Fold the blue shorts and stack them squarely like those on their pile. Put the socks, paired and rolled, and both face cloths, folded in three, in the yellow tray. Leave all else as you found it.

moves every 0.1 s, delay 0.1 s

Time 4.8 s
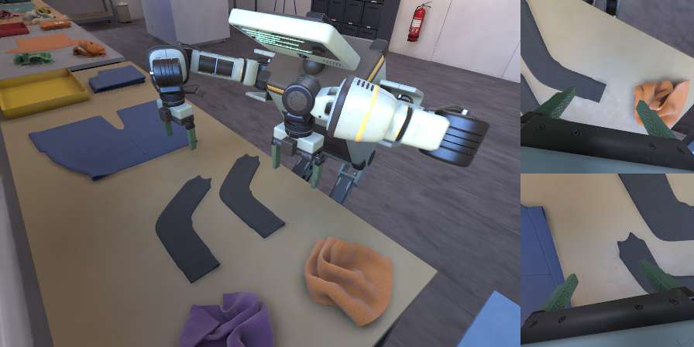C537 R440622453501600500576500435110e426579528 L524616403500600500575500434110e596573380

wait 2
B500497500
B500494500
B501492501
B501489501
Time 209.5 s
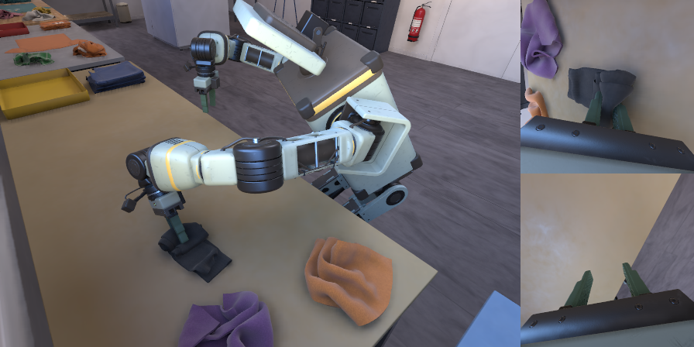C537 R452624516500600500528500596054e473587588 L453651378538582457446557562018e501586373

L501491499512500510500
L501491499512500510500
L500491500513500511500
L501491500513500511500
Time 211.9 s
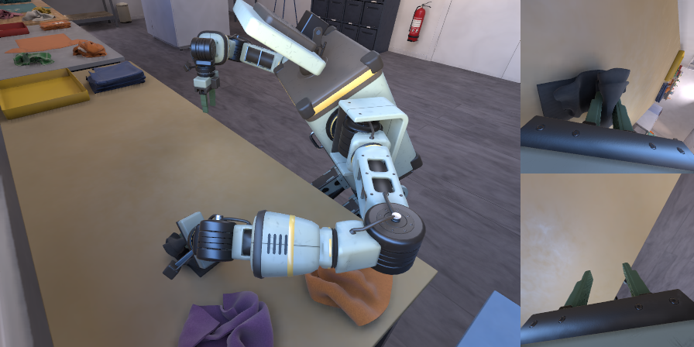C537 R452624516500600500528500596054e473587588 L457643373451565558458424550018e560600339

L501501499507500505500
L500500500
hold
hold
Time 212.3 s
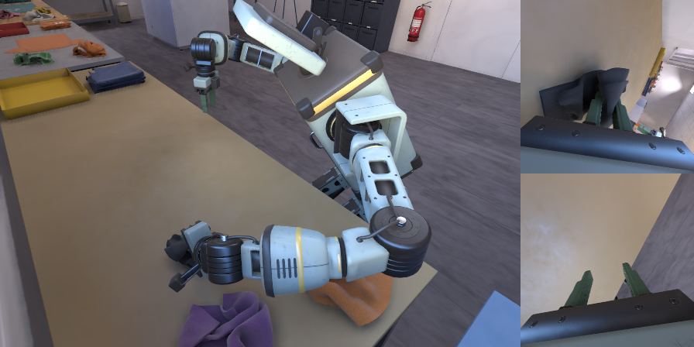C537 R452624516500600500528500596054e473587588 L457644373446555564465416542018e563601339

L500500500499500500505
L502500499494500495500
L503500497489500491509
L504499496487500489500
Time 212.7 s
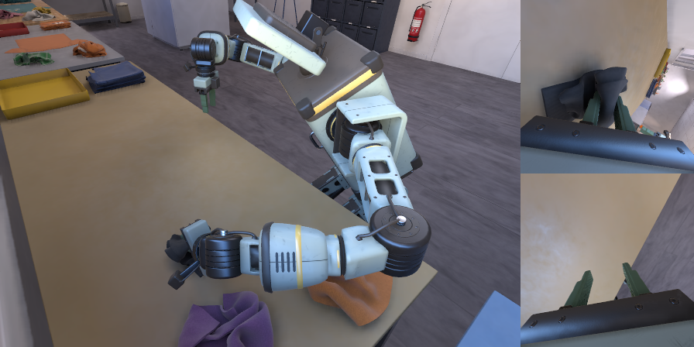C537 R452624516500600500528500596054e473587588 L458644372449561561461421547028e562601339

L504499496487500488504
L504499496487500488500
L504499496486500489505e486490501
L504498495486500489500e485487501
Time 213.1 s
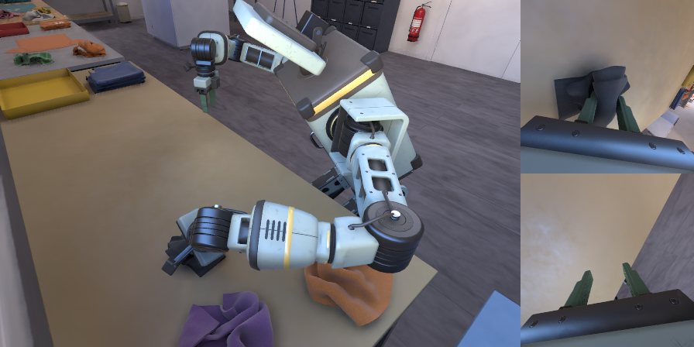C537 R452624516500600500528500596054e473587588 L459643371460578549450437559032e558599340

L504498495486500488506e483490504
L504498495486500488500
L504497495485500488505
L505497495485500488500
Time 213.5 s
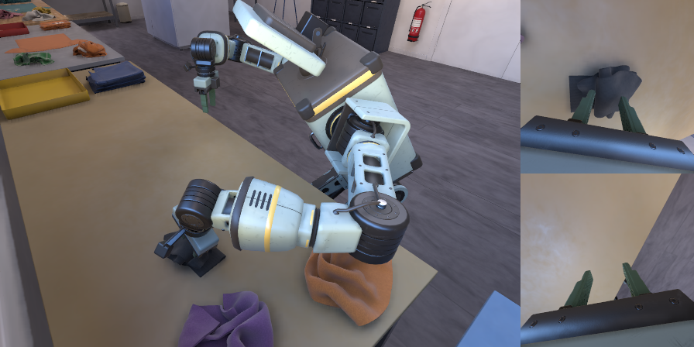C537 R452624516500600500528500596054e473588588 L461642369474592531441460570043e551594341

L504497496486500488500
L503498496489500490500
L502499497491500492504
L502500498491500493500
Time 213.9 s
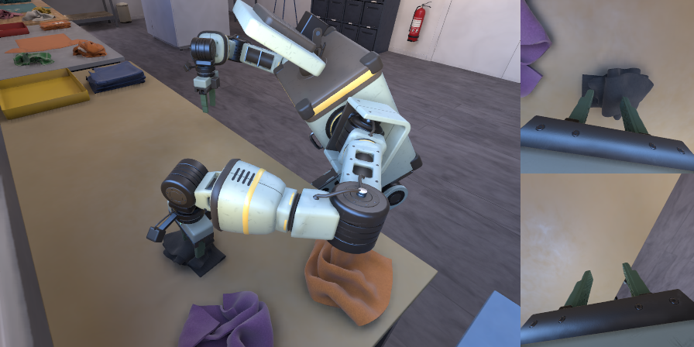C537 R452624516500600500528500596054e473588588 L463641366492599510436487576052e543591343

L502501498491500493500
L502501498492500493500
L501500499492500493504
L499497502493500494500
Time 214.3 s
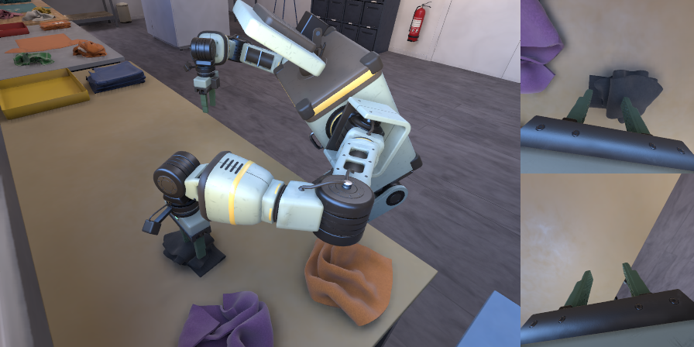C537 R452624516500600500528500596054e473588588 L463641365501600499436502576052e537588346

L497494504494500495500
L497492504495500496500
L496492505495500496504
L496492505495500496500
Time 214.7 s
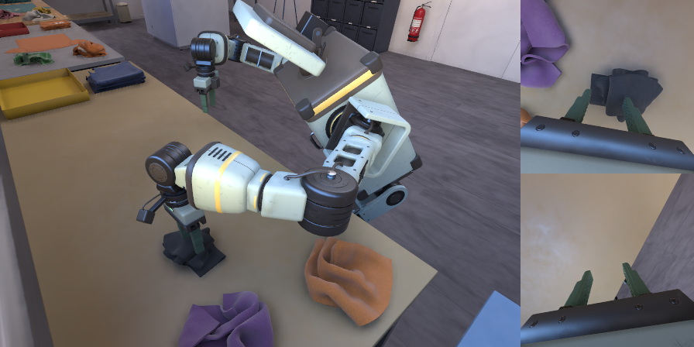C537 R452624516500600500528500596054e473588588 L462639367510599488436515576060e531586349

L496492506494500495500
L494493507494500495500e482490513
L492494509493500495504
L492494510493500494500
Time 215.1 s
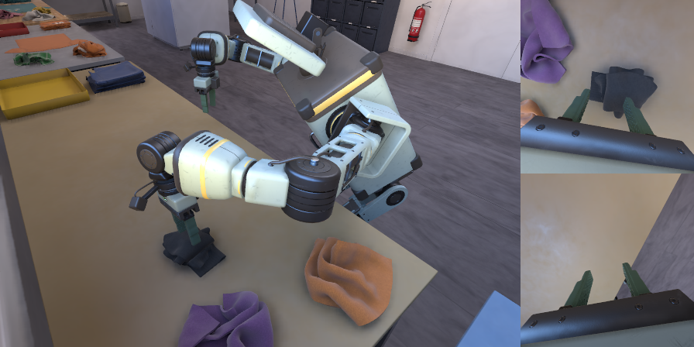C537 R452624516500600500528500596054e473588588 L460636370517596480438527574064e524583353

L492494510494500494500
L495496507496500497500
L498499502498500499500
hold
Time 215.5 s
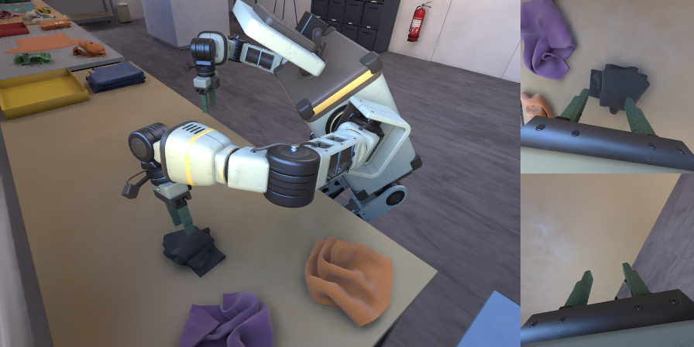C537 R452624516500600500528500596054e473588588 L457634373523593472440536571064e516580359

hold
L502503500504500503500
L503505500508500506503
L504506498509500508500
